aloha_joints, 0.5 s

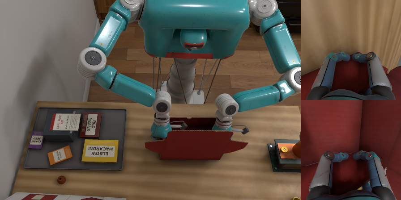R joints 86 42 -92 101 -124 65 -48, 537 -124 847, 49 1 -87, 64 -69 35, 19, tips 0 -17 120, 16 0 120, 0 16 119, -16 0 119. L joints 67 36 -68 99 -135 82 115, 537 113 841, 49 0 -87, 69 62 38, 22, tips 0 13 120, 12 0 119, 0 -22 119, -17 0 122. Torso joints 404. Base. Camera 944 -151 1899, -51 -2 -86, -3 100 0
[1.174, 0.623, -1.194, 1.725, -2.363, 1.429, 1.999, 0.17, 0.000, 0.013, 0.120, 0.012, 0.000, 0.119, 0.000, -0.022, 0.119, -0.017, 0.000, 0.122, 1.496, 0.727, -1.609, 1.764, -2.165, 1.137, -0.830, 0.15, 0.000, -0.017, 0.120, 0.016, 0.000, 0.120, 0.000, 0.016, 0.119, -0.016, 0.000, 0.119, 0.404, 0.000, 0.000, 0.000]

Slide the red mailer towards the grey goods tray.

[1.166, 0.620, -1.204, 1.727, -2.388, 1.413, 2.005, 0.44, 0.000, 0.029, 0.124, 0.030, 0.000, 0.123, 0.000, -0.040, 0.124, -0.028, 0.000, 0.123, 1.486, 0.711, -1.620, 1.752, -2.202, 1.140, -0.803, 0.34, 0.000, -0.029, 0.123, 0.029, 0.000, 0.123, 0.000, 0.028, 0.122, -0.028, 0.000, 0.123, 0.403, 0.000, 0.000, 0.000]
